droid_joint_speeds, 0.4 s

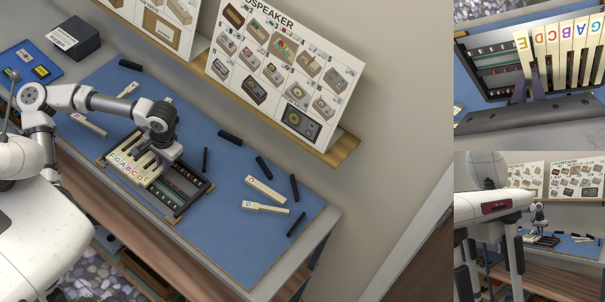R joints -60 103 69 125 67 99 108, 600 -34 64, 0 0 -100, -4 100 0, 12. Torso joints 447. Base. Camera -78 -715 1480, 48 33 -81, 65 -76 7

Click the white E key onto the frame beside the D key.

[-0.01, 0.02, 0.02, 0.01, 0.00, -0.02, 0.05, 1.00, 0.000, 0.000, 0.000, 0.000]
